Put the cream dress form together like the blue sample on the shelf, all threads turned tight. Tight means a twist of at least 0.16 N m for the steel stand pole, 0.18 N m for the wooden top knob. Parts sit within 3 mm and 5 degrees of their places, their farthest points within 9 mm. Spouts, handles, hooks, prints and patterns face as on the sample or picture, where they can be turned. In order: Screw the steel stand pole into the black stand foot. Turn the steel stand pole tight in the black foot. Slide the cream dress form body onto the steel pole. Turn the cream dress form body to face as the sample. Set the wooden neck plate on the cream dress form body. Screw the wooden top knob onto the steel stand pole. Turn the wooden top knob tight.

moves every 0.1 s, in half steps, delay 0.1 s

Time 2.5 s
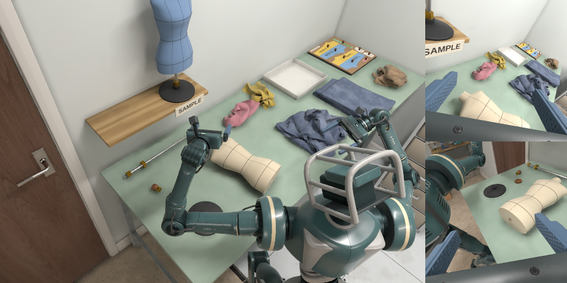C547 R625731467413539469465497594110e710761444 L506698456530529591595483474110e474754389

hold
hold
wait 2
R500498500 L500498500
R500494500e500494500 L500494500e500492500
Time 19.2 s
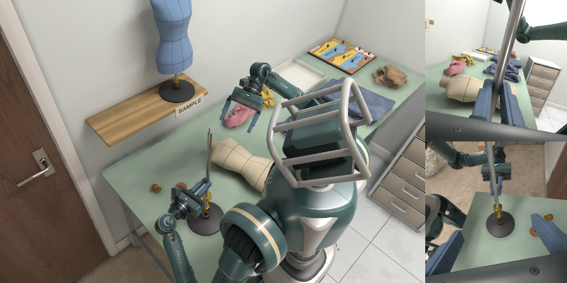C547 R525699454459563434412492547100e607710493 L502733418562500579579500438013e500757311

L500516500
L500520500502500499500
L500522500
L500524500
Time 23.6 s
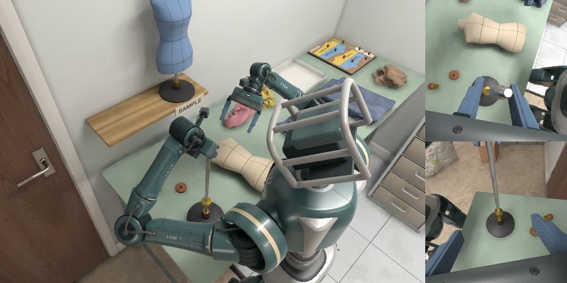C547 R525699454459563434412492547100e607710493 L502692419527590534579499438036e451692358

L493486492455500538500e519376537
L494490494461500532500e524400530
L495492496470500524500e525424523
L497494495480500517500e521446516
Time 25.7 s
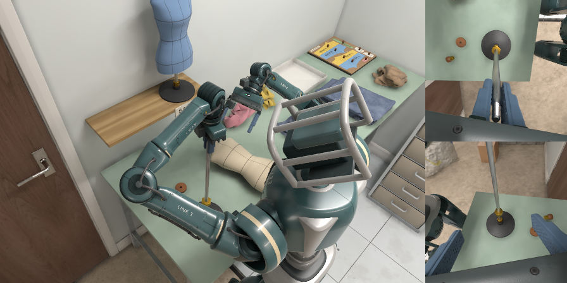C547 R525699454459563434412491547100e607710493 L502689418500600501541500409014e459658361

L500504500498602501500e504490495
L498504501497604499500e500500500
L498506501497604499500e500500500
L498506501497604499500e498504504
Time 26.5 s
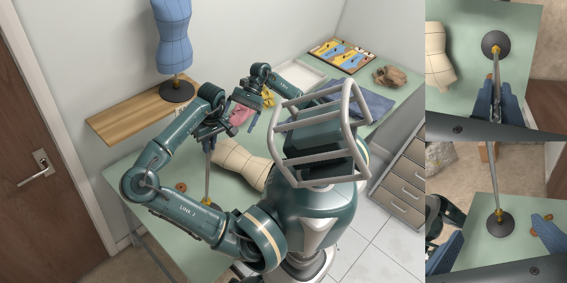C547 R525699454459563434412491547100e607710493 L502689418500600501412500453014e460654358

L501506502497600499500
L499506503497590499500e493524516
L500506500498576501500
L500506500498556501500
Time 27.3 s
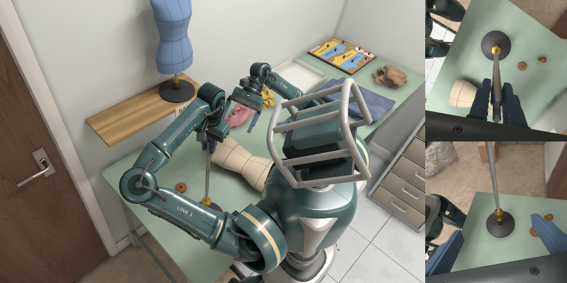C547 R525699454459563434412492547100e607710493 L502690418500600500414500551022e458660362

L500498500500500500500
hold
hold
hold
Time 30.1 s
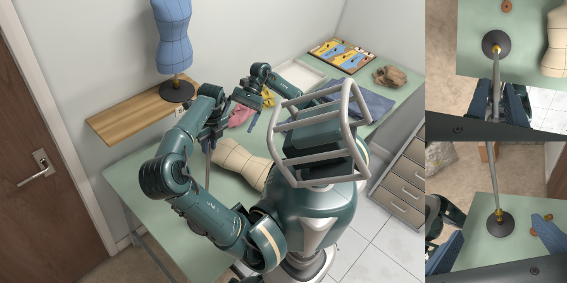C547 R525699454459563434412492547100e607710493 L502689418500600500564500577022e478629347

L500500500498388501500e498500501
L498500501500392500500e502498499
L500500500500404500500e499500498
L502500499501420502500
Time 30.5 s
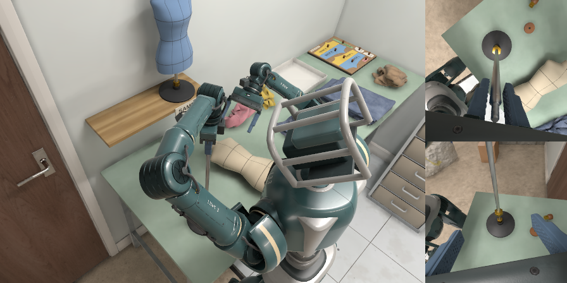C547 R525699454459563434412491547100e607710493 L502689418500600500493500600022e478629347

L500500500500440500500e500500500
L500500500500458500500e492506502
L497500499500476500500
hold
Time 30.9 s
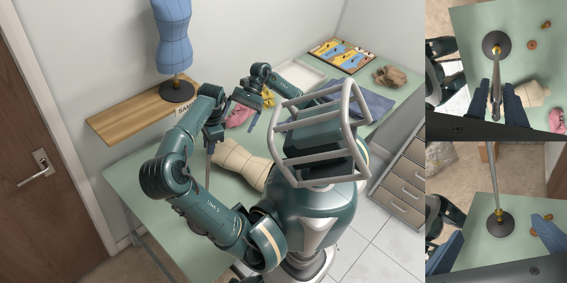C547 R525699454459563434412492547100e607710493 L501689418500600500460500592022e478629347

hold
L503500501500500500478
hold
hold
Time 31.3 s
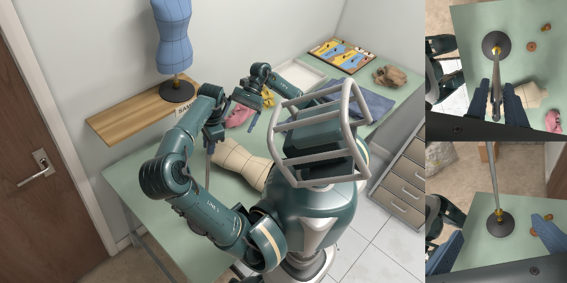C547 R525699454459563434412492547100e607710493 L502689418500600500460500591017e478629347

hold
hold
hold
L500500500500544500500
L500502500499588498500
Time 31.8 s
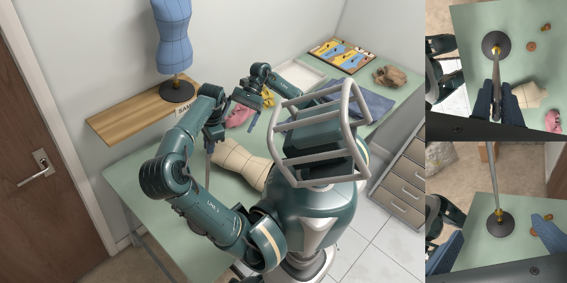C547 R525699454459563434412492547100e607710493 L502689418500600500462500593014e478629347

L500502500499606498500
L500502500499606498500
L500502500499608498500
L500504500499608498500e476530514
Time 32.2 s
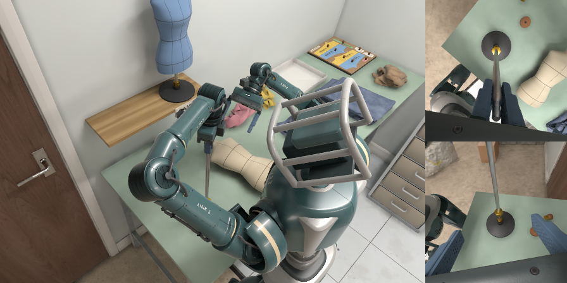C547 R525699454459563434412491547100e607710493 L502689418500600501537499593014e471635349

L500504500497606499500
L500504500497606499500
L500504500497608499500
L500504500497608499500e482528517
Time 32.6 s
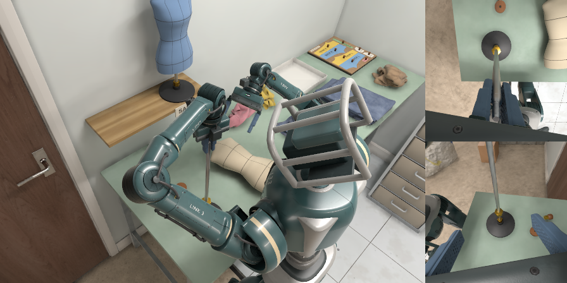C547 R525699454459563434412492547100e607710493 L502689418500600501592500540014e466642352

L500504500497606499500
L500504500497606499500
L501504502497608499500
L501504502497608499500e489524518
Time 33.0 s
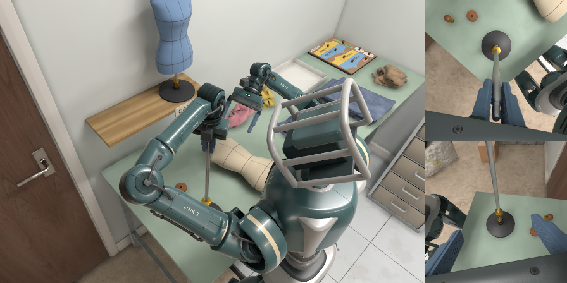C547 R525699454459563434412491547100e607710493 L501689418500600501593500464014e462648355

L501504502498608501500
L500504500498608501500
L500504500497608499500e494514510
L502504499497606499500e499504505
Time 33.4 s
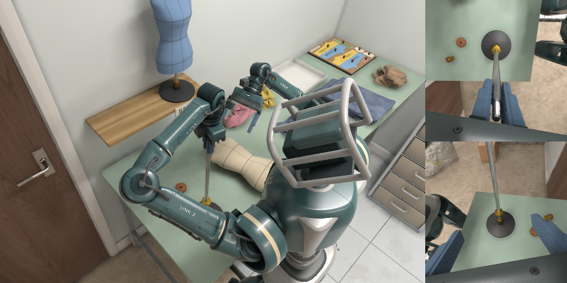C547 R525699454459563434412492547100e607710493 L501689418500600501541501409014e460654358

L502504499498606501500e501500502
L502504499498608501500e500502504
L502504499498608501500e501500502
L502504499498608501500e499500503
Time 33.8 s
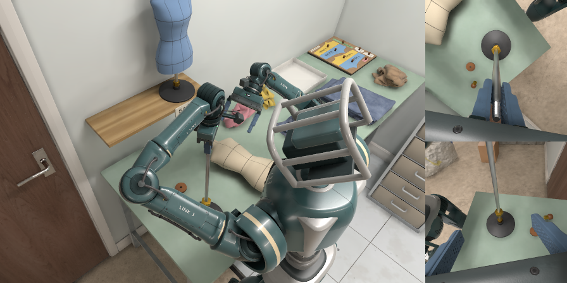C547 R525699454459563434412492547100e607710493 L501689418500600501465501406014e459655359

L502504499498608501500e501498502
L502504499497606499500e501500502
L502504499498592501500
L502504499498576501500e502496499
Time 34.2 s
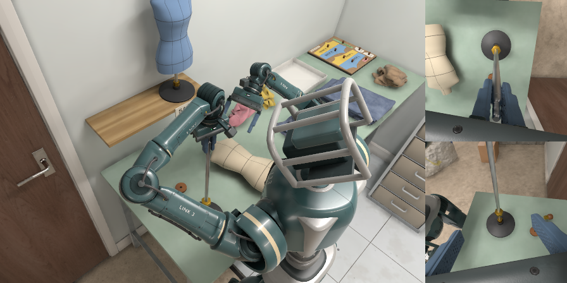C547 R525699454459563434412492547100e607710493 L501689418500600501407500463014e459655359

L502504499498558501500
L502504499498542501510
L502504499498524501508
hold
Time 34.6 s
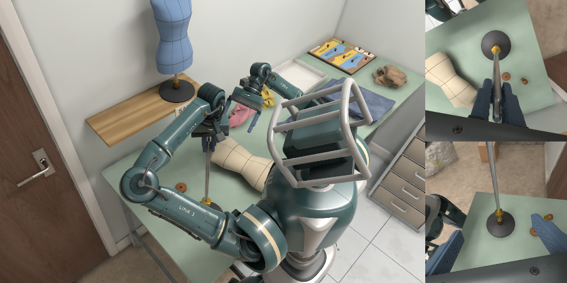C547 R525699454459563434412491547100e607710493 L502690418500600500400500494019e459655359

hold
hold
hold
L498500501500456500500e506482490
L498500501500412500500
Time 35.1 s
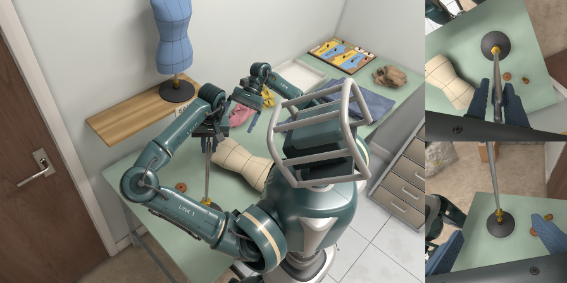C547 R525699454459563434412492547100e607710493 L502690418500600500400500495022e459656360

L499498498500392500500
L499498498500390500500e514470480
L500498500500390500500
L500498500501390502500
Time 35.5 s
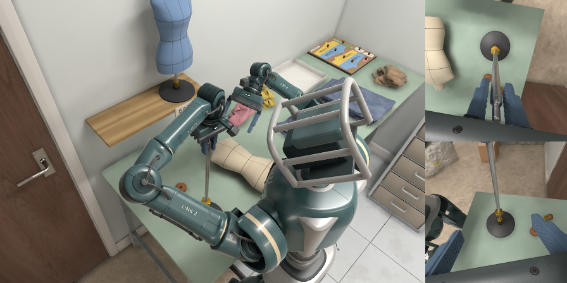C547 R525699454459563434412492547100e607710493 L501690418500600500435500424022e462648355

L500498500501392502500e516470484
L498500501501392502500
L500500500500390500500e520470483
L500500500500390500500
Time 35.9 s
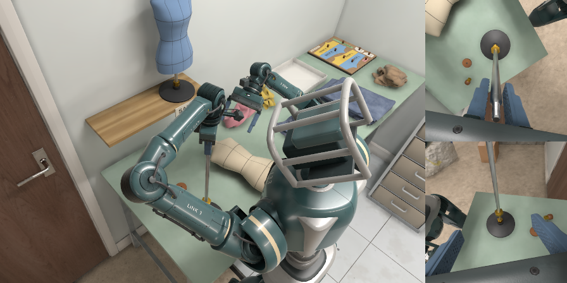C547 R525699454459563434412491547100e607710493 L501690418500600500508500400022e466642352

L500498500501392502500
L500500500501392502500e526468485
L500500500500390500500
L500500500500390500500
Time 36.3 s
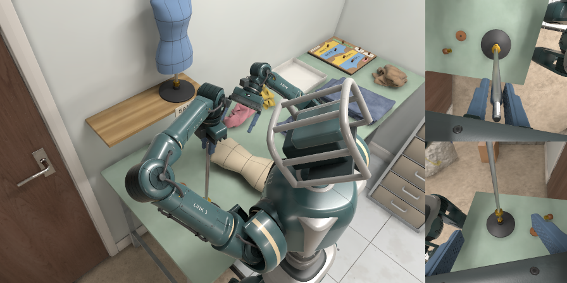C547 R525699454459563434412492547100e607710493 L501690418500600500570500429022e470637350

L500500500501392502500e531468486
L500500500501392502500
L502500499501392502500
L500500500500390500500e514488496
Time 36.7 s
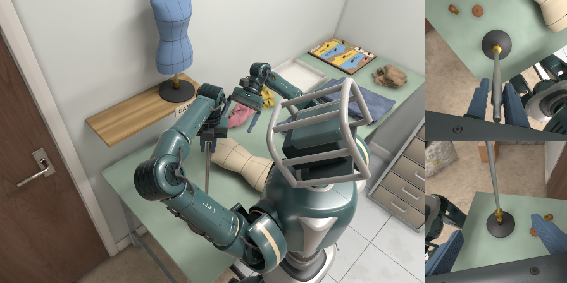C547 R525699454459563434412491547100e607710493 L501690418500600500600500510022e478630347

L500500500500390500500e503498501
L498500501500392500500e497502502
L500500500500392500500e498502501
L500500500498390501500e500500500
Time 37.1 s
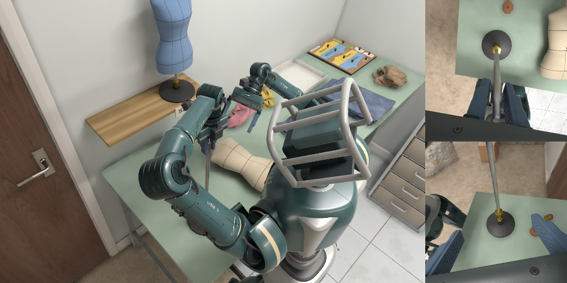C547 R525699454459563434412492547100e607710493 L501690418500600500570500571022e478629347

L500500500499390503500e503498501
L500500500499390503500e500500500
L500500500501392502500e497502499
L500500500500394500500e505496497
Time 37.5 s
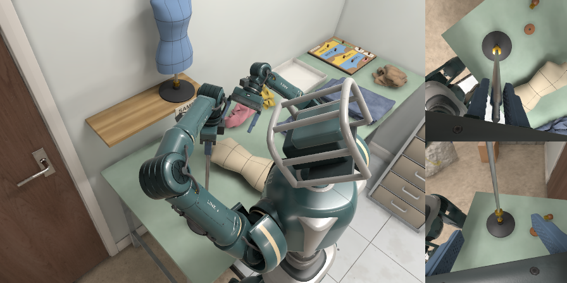C547 R525699454459563434412491547100e607710493 L501690418500600500488500599022e478629347

L500500500500406500500
L500500500500420500500
L500500500500440500500
L500500500500458500500
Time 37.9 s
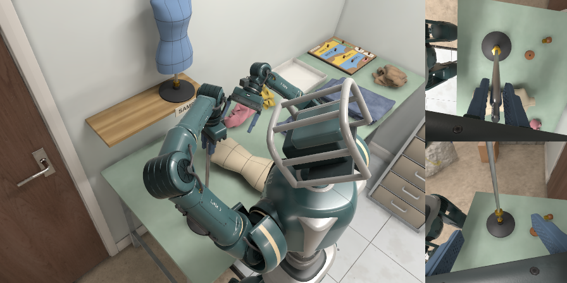C547 R525699454459563434412492547100e607710493 L501690418500600500431500572022e482626346

L500500500500478500500
hold
hold
L500500500500500500478
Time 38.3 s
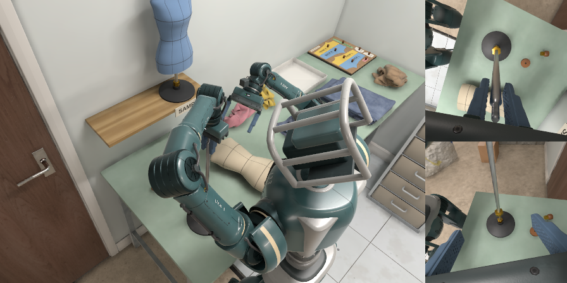C547 R525699454459563434412491547100e607710493 L501690418500600500421500561022e483626346

hold
hold
hold
hold
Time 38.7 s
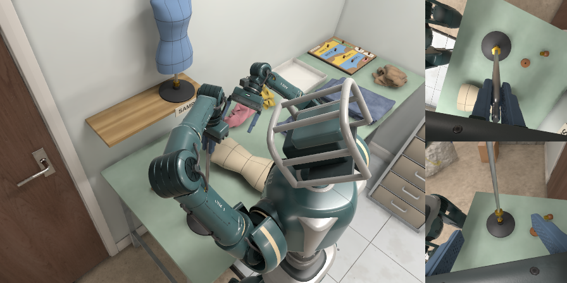C547 R525699454459563434412491547100e607710493 L501690418500600500421500561014e483625346

hold
L500500500500544500500
L500502500500588500500
L500502500499608498500
L500502500499610498500
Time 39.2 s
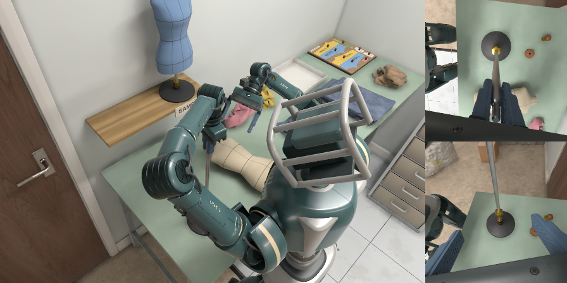C547 R525699454459563434412492547100e607710493 L501690418500600500452499587014e480628346

L500502500499610498500
L500504500499608498500e469530511
L500504500499608498500
L502504499497608499500
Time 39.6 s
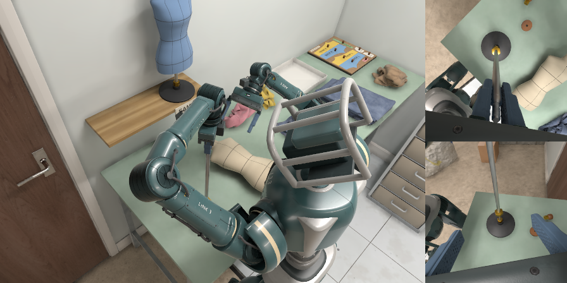C547 R525699454459563434412491547100e607710493 L501690418499600501528499596014e472635349

L499504498497608499500
L499504498497610499500e477530516
L501504497497610499500
L501504497497608499500
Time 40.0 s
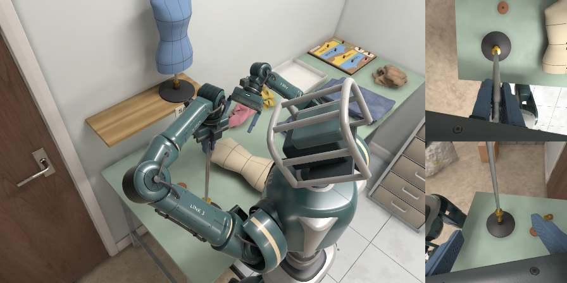C547 R525699454459563434412491547100e607710493 L501690418500600501592500538014e465643352

L499504498497608499500e482528517
L499504498496610500500
L499504498496610500500
L499504498497608499500e487528517
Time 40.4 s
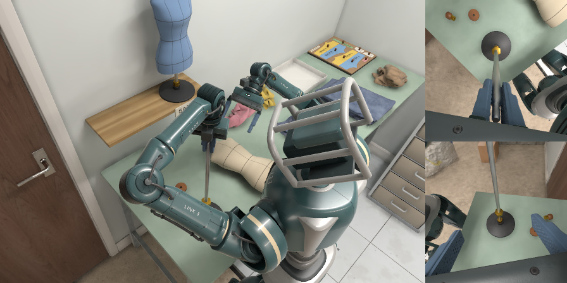C547 R525699454459563434412491547100e607710493 L501690418500600501592500461014e462649356

L499504498498608501500
L499504498498610501500
L499504498498610501500e492522514
L499504498498608501500e499506505
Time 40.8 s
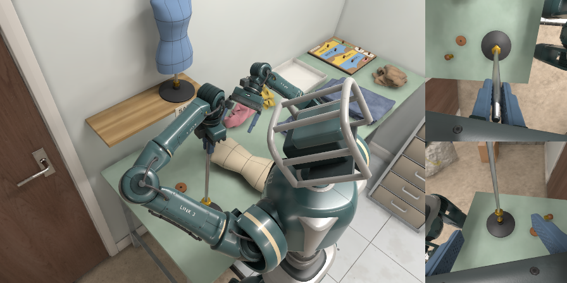C547 R525699454459563434412491547100e607710493 L501690418500600501546501411014e460654358

L499504498498608501500e499502503
L497504499498610501500e501500502
L497504499498610501500e501502502
L500504500498608501500e503498501
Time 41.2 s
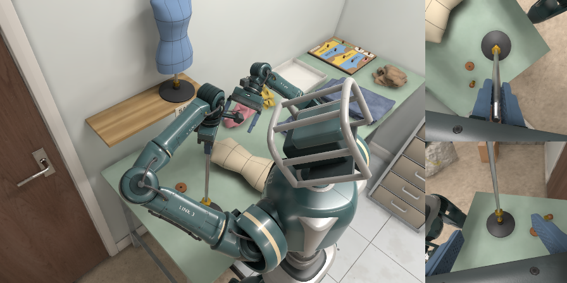C547 R525699454459563434412491547100e607710493 L501690418500600501469501405014e459655359

L498504501498608501500e500500504
L498504501498610501500e501498502
L500504500498610501500e499502503
L498504501498606501500e500498500
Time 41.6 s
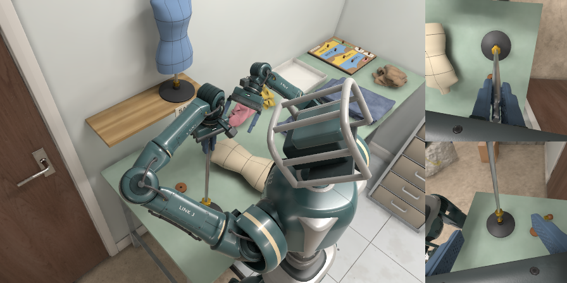C547 R525699454459563434412491547100e607710493 L501690418500600501410501455014e459655359

L498504501498594501500
L500504500498578501500e497510506
L500504500498560501500
L500504500498542501510
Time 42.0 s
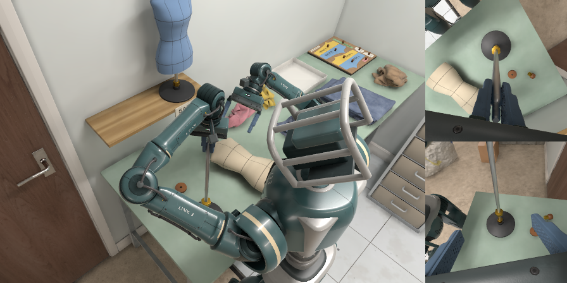C547 R525699454459563434412491547100e607710493 L501690418500600501402500517014e459656359

L500504500498524501508
hold
hold
hold
